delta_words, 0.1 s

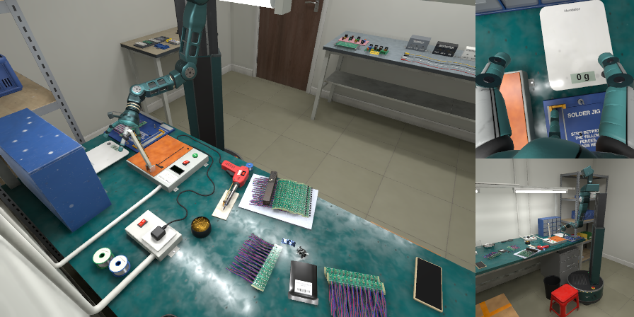R -537 730 944, -40 82 -41, -33 29 90, 148, tips 0 -84 152, 72 42 153, -73 42 152. Base. Camera 1560, 0 66 75, 100 0 0

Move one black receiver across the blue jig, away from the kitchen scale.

R right 4 away 1t500500500i500500500m500500500 B500500500
